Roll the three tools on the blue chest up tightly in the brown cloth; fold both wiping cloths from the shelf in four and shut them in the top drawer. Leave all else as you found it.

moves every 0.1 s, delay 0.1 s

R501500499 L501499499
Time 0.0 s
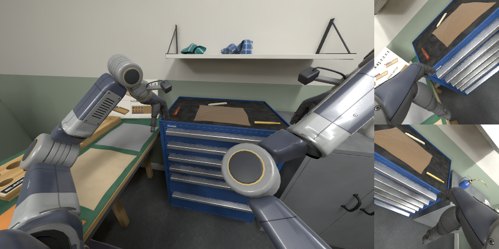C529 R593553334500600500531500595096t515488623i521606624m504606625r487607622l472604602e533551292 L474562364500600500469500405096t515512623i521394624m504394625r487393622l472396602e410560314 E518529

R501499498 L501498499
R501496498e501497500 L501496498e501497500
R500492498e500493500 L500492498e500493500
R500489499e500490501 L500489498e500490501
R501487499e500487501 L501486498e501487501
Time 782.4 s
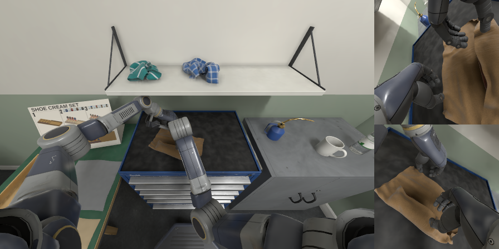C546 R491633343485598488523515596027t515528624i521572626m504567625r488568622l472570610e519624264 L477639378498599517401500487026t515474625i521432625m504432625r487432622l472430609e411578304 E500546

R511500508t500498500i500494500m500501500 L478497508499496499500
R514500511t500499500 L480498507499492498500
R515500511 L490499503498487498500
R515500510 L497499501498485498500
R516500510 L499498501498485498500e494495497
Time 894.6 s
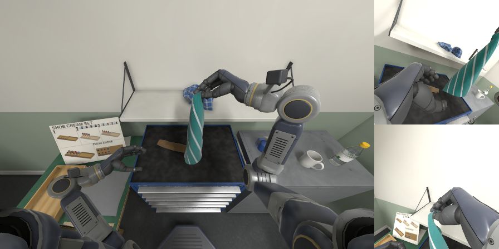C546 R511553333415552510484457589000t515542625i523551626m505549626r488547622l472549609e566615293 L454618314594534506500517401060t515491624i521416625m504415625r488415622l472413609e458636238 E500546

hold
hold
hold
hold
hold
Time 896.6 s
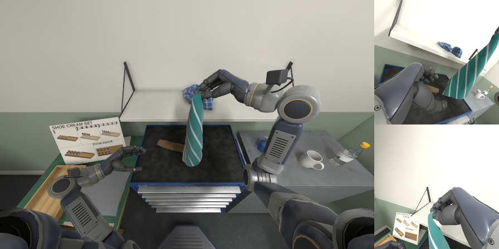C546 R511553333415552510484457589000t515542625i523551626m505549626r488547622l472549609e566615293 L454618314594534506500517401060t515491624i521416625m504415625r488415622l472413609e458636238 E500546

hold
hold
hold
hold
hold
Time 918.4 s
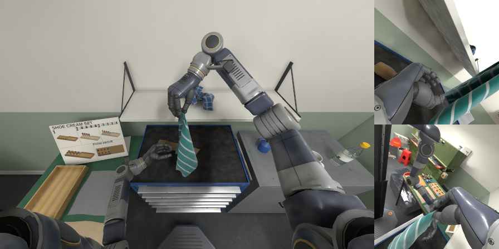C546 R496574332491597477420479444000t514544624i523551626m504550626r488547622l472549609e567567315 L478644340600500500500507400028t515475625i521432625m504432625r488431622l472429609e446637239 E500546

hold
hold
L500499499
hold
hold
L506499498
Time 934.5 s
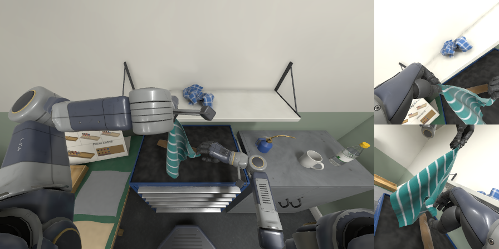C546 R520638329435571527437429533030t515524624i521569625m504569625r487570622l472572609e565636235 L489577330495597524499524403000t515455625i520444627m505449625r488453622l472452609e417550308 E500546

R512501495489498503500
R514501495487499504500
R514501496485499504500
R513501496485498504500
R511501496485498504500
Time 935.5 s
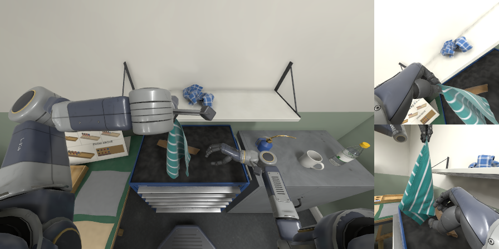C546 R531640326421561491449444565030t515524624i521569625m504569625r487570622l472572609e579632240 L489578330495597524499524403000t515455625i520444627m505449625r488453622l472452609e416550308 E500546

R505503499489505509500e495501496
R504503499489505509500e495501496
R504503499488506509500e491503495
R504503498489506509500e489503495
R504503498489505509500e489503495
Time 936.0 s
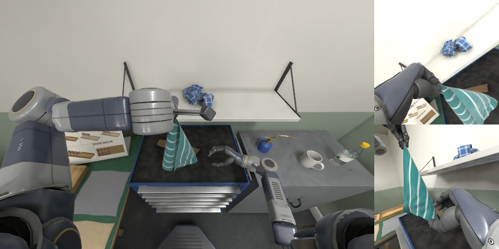C546 R533641326410543489467452582030t515524624i521569625m504569625r487570622l472572609e574634237 L489578330495597524499524403000t515455625i520444627m505449625r488453622l472452609e416550308 E500546

R503503499489505509500e488503496
R503504499489506508500
R503504498489506508500e475505499
R502503498489505509500e469505502
R501503498489505509500
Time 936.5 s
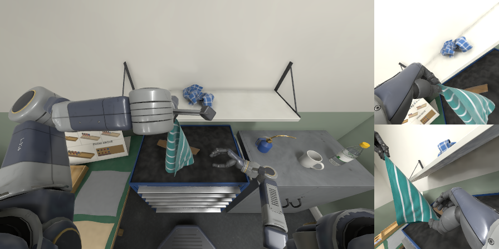C546 R535643326403524492484467593030t515524624i521569625m504569625r487570622l472572609e561636236 L489577330495597524499524403000t515455625i520444627m505449625r488453622l472452609e416550308 E500546

R501504498488505509500
R501504498488506509500
R501503497490505508500e472499505
R500503497491504507500
R499503497493503505500
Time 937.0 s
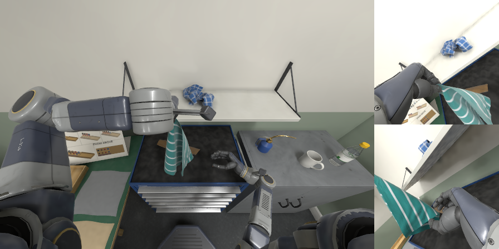C546 R535645326400507498497486599030t515524624i521569625m504569625r487570622l472572609e545636238 L489578330495597524499524403000t515455625i520444627m505449625r488453622l472452609e417550308 E500546

R501501499496502503500e496500499
R501500499498501502500
hold
hold
hold
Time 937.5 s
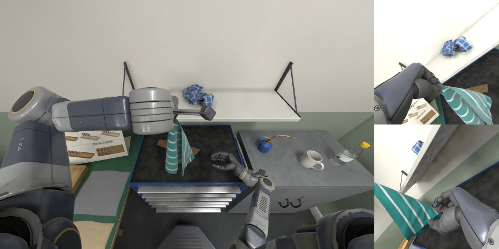C546 R535645326400503500500491600030t515524624i521569625m504569625r487570622l472572609e542636238 L489577330495597524499524403000t515455625i520444627m505449625r488453622l472452609e416550308 E500546

hold
hold
hold
hold
hold
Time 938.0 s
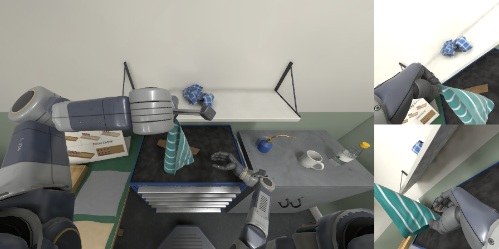C546 R535645326400503500500491600030t515524624i521569625m504569625r487570622l472572609e543636238 L489577330495597524499524403000t515455625i520444627m505449625r488453622l472452609e416550308 E500546

hold
hold
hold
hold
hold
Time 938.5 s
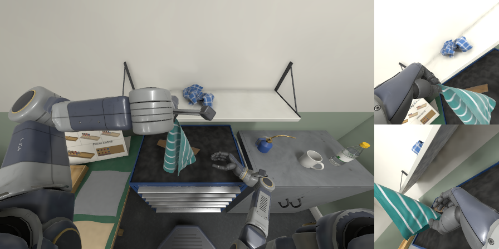C546 R535645326400503500500491600030t515524624i521569625m504569625r487570622l472572609e543636238 L489577330495597524499524403000t515455625i520444627m505449625r488453622l472452609e416550308 E500546

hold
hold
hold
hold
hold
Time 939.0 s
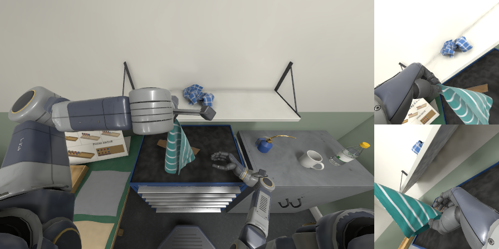C546 R535645326400503500500491600030t515524624i521569625m504569625r487570622l472572609e543636238 L489577330495597524499524403000t515455625i520444627m505449625r488453622l472452609e416550308 E500546

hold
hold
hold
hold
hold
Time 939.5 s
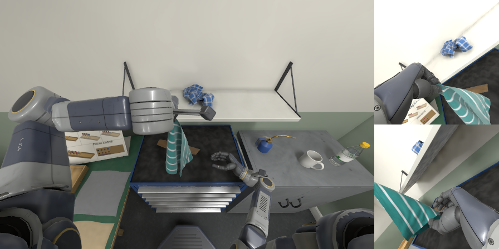C546 R535645326400503500500491600030t515524624i521569625m504569625r487570622l472572609e543636238 L489577330495597524499524403000t515455625i520444627m505449625r488453622l472452609e416550308 E500546

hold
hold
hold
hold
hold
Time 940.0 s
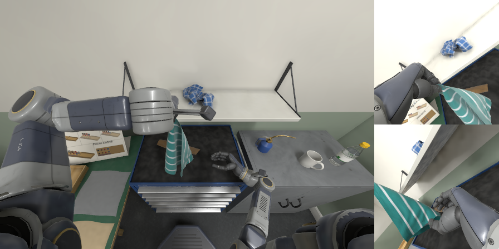C546 R535645326400503500500491600030t515524624i521569625m504569625r487570622l472572609e543636238 L489577330495597524499524403000t515455625i520444627m505449625r488453622l472452609e416550308 E500546

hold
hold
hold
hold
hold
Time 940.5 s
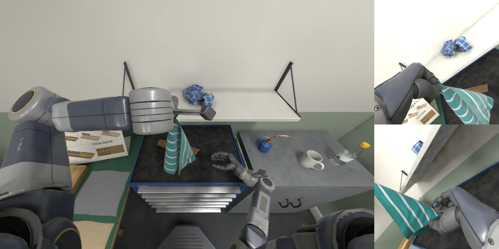C546 R535645326400503500500491600030t515524624i521569625m504569625r487570622l472572609e543636238 L489577330495597524499524403000t515455625i520444627m505449625r488453622l472452609e416550308 E500546

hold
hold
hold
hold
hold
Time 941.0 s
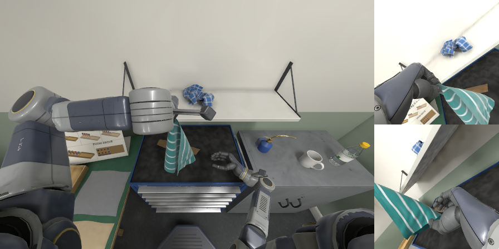C546 R535645326400503500500491600030t515524624i521569625m504569625r487570622l472572609e543636238 L489577330495597524499524403000t515455625i520444627m505449625r488453622l472452609e416550308 E500546

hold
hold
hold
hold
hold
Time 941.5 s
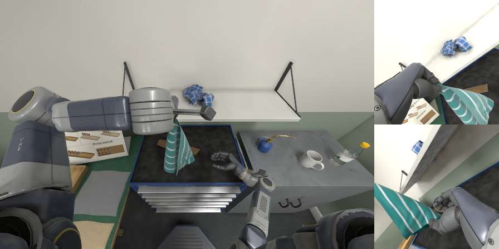C546 R535645326400503500500491600030t515524624i521569625m504569625r487570622l472572609e543636238 L489577330495597524499524403000t515455625i520444627m505449625r488453622l472452609e416550308 E500546

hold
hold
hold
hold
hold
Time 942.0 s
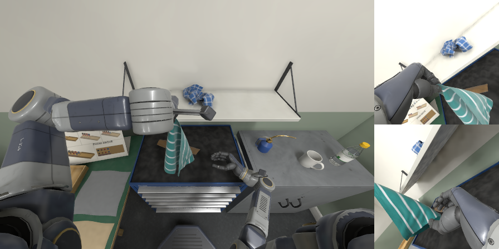C546 R535645326400503500500491600030t515524624i521569625m504569625r487570622l472572609e543636238 L489577330495597524499524403000t515455625i520444627m505449625r488453622l472452609e416550308 E500546

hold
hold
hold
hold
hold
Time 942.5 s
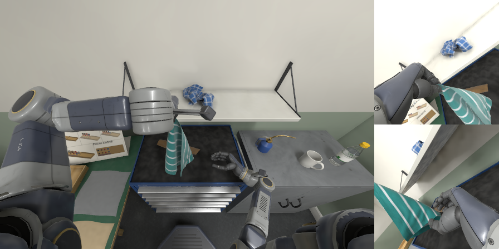C546 R535645326400503500500491600030t515524624i521569625m504569625r487570622l472572609e543636238 L489577330495597524499524403000t515455625i520444627m505449625r488453622l472452609e416550308 E500546

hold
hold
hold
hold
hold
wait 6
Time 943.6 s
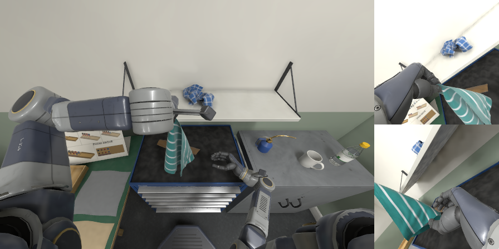C546 R535645326400503500500491600030t515524624i521569625m504569625r487570622l472572609e543636238 L489577330495597524499524403000t515455625i520444627m505449625r488453622l472452609e416550308 E500546

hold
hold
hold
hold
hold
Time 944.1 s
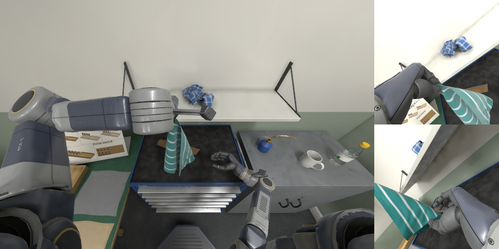C546 R535645326400503500500491600030t515524624i521569625m504569625r487570622l472572609e543636238 L489577330495597524499524403000t515455625i520444627m505449625r488453622l472452609e416550308 E500546

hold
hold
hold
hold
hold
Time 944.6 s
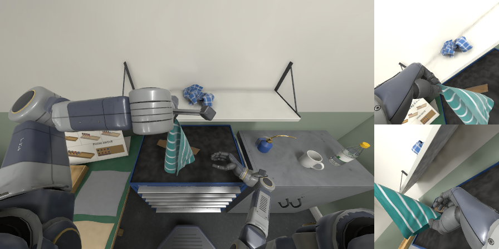C546 R535645326400503500500491600030t515524624i521569625m504569625r487570622l472572609e543636238 L489577330495597524499524403000t515455625i520444627m505449625r488453622l472452609e416550308 E500546

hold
R499499498499501500500 L500499499500499500500e500495499
R499499497499502500500e494498498 L501499500500498500500e500491498
R499500496500504500500e489498498 L501500500500497499500e501490498
R498500495500506499500e481496499 L502500501500496498500e502491499
R497500495499507499500e476494498 L502499502500494498500e505490500
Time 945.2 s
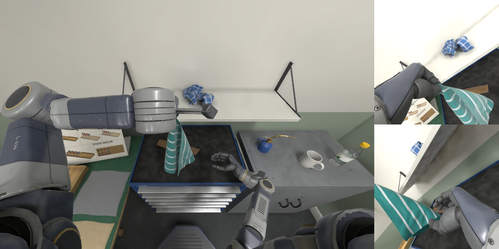C546 R535645325400504507506491599030t515524624i521569625m504569625r487570622l472572609e536635238 L489578331496597524504524403000t515454625i520444627m505449625r488453622l472452609e417546308 E500546

R496501494498508500500e475493496 L503499503499493498500e507489500
R496501493498510500500e471490496 L504500504499493498500e507486499
R496500492499511499500 L504499504500492497500e507483498
R496500491499512499500 L504499504500491497500e509483498
R496500491498513499500 L504499505500490497500e511489500
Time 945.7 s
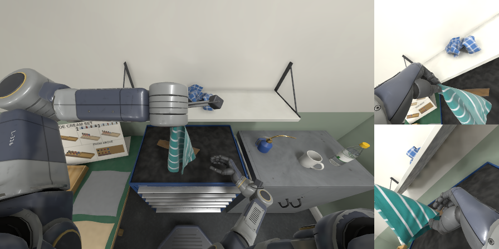C546 R533646322404505527526495596030t515524624i521569625m504569625r487570622l472572609e519628236 L491578334497597522520523405000t515454625i520444627m505449625r488453622l472452609e421538307 E500546

R495501491498513499500 L505499505499490496500e512497503
R495501491498513499500 L505499506499490496500
R495501491498513499500 L505500506500490497500
R495500491498513499500 L505500505500489497500
R495500491498513499500 L506499505500490497500
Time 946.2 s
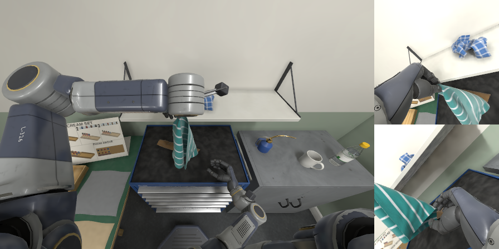C546 R531646319414509550550498586030t515524624i521569625m504569625r487570622l472572609e501615235 L494578337499598521541520411000t516454625i520443627m505450625r488453622l472452609e429537310 E500546

R495501491498513499500 L505499505500490497500e511493501
R495501491499512499500 L505499505500491497500e509487498
R495500492499512500500 L505499504500492497500e509492499
R496500494499511500500 L504499503499492497500e509499501
R497500495499509499500e489482499 L503499503499493498500e508501502
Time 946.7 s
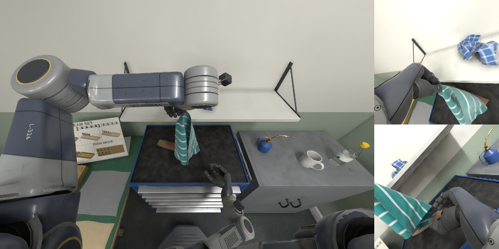C546 R529647316429512569569499572030t515524624i521569625m504569625r487570622l472572609e490600237 L497577341501598520556516419000t516454625i520443627m505450625r488453622l472452609e434534310 E500546

R497501495499507499500e493487494 L503500503500494498500
R497500495499506500500e495489494 L503500502500495498500
R498500496499504501500e496492497 L503499501500497499500
R499500497500503500500 L502499499500498500500
hold
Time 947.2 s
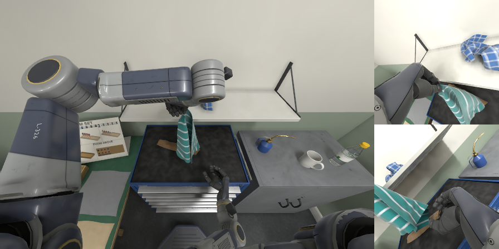C546 R528647314436513576577500564030t515524624i521569625m504569625r487570622l472572609e487595234 L498577342502598520563514424000t516454625i520443627m505450625r488453622l472452609e437535311 E500546

hold
hold
hold
hold
hold
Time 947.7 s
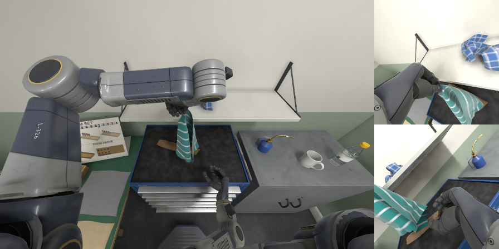C546 R528647314436514576577500564030t515524624i521569625m504569625r487570622l472572609e487594234 L498577342502598520564514424000t516454625i520443627m505450625r488453622l472452609e437535311 E500546

hold
hold
hold
hold
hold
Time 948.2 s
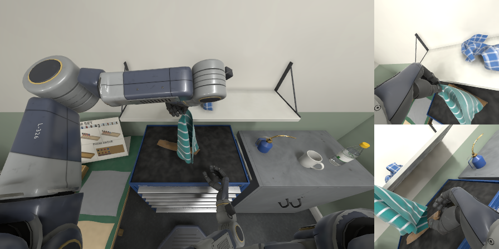C546 R528647314436513576577500564030t515524624i521569625m504569625r487570622l472572609e487594234 L498577342502598520564514424000t516454625i520443627m505450625r488453622l472452609e437535311 E500546

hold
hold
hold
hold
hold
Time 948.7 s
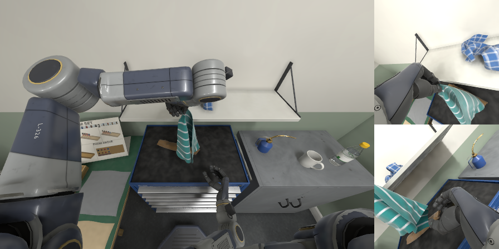C546 R528647314436514576577500564030t515524624i521569625m504569625r487570622l472572609e487594234 L498577342502598520564514424000t516454625i520443627m505450625r488453622l472452609e437535311 E500546

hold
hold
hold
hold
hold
